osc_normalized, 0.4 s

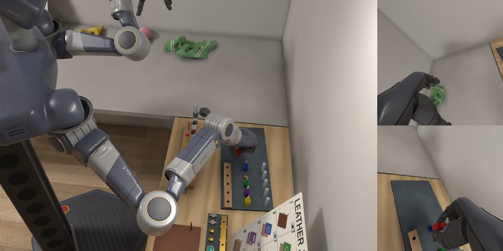R 567 -261 102, 0 0 -100, 98 20 0, 5, tips 15 33 124, 15 61 125, 7 45 63, -10 43 56, -22 42 51. L 477 262 381, 0 0 -100, -100 0 0, 96, tips 15 12 123, 21 -106 124, 4 -106 125, -13 -107 122, -28 -104 102. Base. Camera 97 -908 1041, 28 63 -72, 91 -40 0

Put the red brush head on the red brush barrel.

[-0.185, 0.520, 0.173, 0.000, -0.005, -0.035, 1.00, 0.000, 0.000, 0.000, 0.000, 0.000, 0.000, 0.000, 0.000, 0.000, 0.000, 0.000, 0.000, 0.000, 0.000, 0.000, 0.000, 0.000, 0.000, 0.000, 0.000, 0.000, -1.00, 0.000, 0.000, 0.000, 0.000, 0.000, 0.000, 0.000, 0.000, 0.000, 0.000, 0.000, 0.000, 0.000, 0.000, 0.000, 0.000, 0.000, 0.000]
